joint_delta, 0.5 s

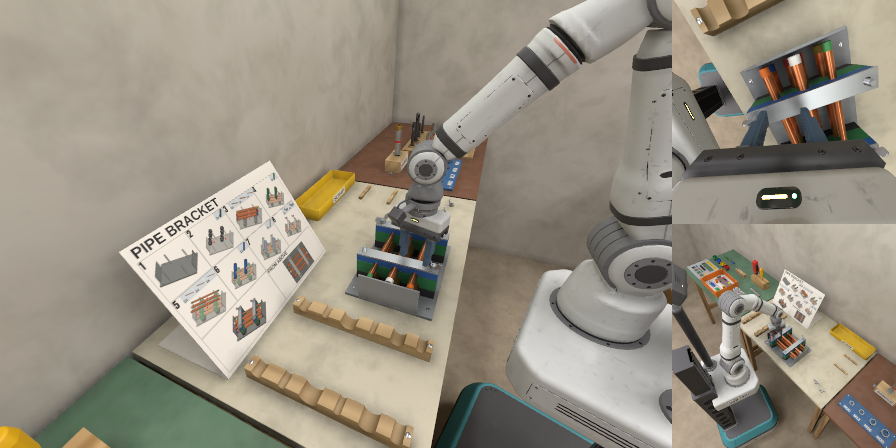R joints -21 9 130 0 41 -68, 409 132 111, 0 0 -100, 100 -3 0, 47. Torso joints 491. Base. Camera 185 661 558, 55 -63 -54, -77 -64 -4

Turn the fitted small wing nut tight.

R528471539497487413499 B500500500
